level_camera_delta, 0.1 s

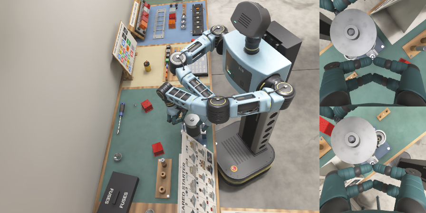R 57 1165 719, -23 95 21, 67 0 74, 0, tips 19 -8 109, 19 8 109, -19 5 107, -19 -6 107. L -73 1165 751, 23 95 -20, -68 1 -74, 1, tips 19 8 109, 19 -9 109, -19 -6 107, -19 5 108. Base. Camera 2124, -13 80 59, 99 16 0

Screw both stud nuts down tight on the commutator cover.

R501500500500498500499t500505496i500493495m500495497r500506496 L500501500500498500499t500495496i500508494m500505496r500495497 B500500500
